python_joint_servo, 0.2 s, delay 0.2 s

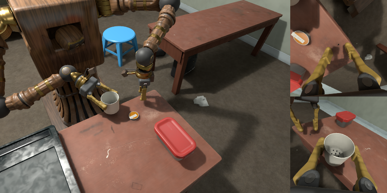R joints 42 25 102 128 -14 68 63, 418 46 80, 80 50 -34, 53 -85 0, 73. L joints 107 43 57 110 -85 -66 127, 433 209 45, 0 0 -100, -90 43 0, 37. Torso joints 19. Camera 930 -143 660, -56 41 -72, 56 83 5
right.servo_j([0.725, 0.440, 1.775, 2.226, -0.238, 1.192, 1.095])
right.gripper.move(0.073)
left.servo_j([1.871, 0.742, 1.002, 1.913, -1.487, -1.152, 2.220])
left.gripper.move(0.037)
torso.move(0.019)

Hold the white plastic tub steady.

right.servo_j([0.636, 0.264, 1.671, 2.240, -0.385, 1.349, 1.067])
right.gripper.move(0.063)
left.servo_j([1.865, 0.744, 1.008, 1.913, -1.495, -1.157, 1.905])
left.gripper.move(0.034)
